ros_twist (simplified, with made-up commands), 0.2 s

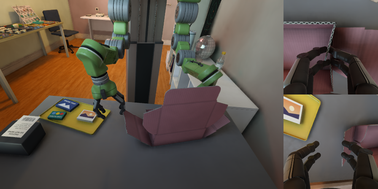R 521 -280 131, 2 20 -98, 1 98 20, 59, tips 19 -37 147, 18 37 147, -18 37 147, -18 -37 147. L 544 119 40, 0 0 -100, 2 100 0, 0, tips 18 -2 141, 18 -15 144, -18 -7 139, -18 7 139. Base. Camera 987 -275 541, -80 21 -57, 21 98 6

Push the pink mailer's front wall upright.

right_twist: {linear: {x: 0.083, y: -0.109, z: -0.015}, angular: {x: 0.07, y: 0.09, z: 0.01}}
right_gripper: {position: 0.060}
right_thumb: {thumb_x: 0.000, thumb_y: 0.000, thumb_z: 0.000}
right_index: {index_x: 0.000, index_y: 0.000, index_z: 0.000}
right_middle: {middle_x: 0.000, middle_y: 0.000, middle_z: 0.000}
right_ring: {ring_x: 0.000, ring_y: 0.000, ring_z: 0.000}
left_twist: {linear: {x: 0.001, y: -0.002, z: -0.001}, angular: {x: 0.00, y: 0.00, z: 0.00}}
left_gripper: {position: 0.000}
left_thumb: {thumb_x: 0.000, thumb_y: 0.000, thumb_z: 0.000}
left_index: {index_x: 0.000, index_y: 0.000, index_z: 0.000}
left_middle: {middle_x: 0.000, middle_y: 0.000, middle_z: 0.000}
left_ring: {ring_x: 0.000, ring_y: 0.000, ring_z: 0.000}
cmd_vel: {linear: {x: 0.000, y: 0.000}, angular: {z: 0.00}}
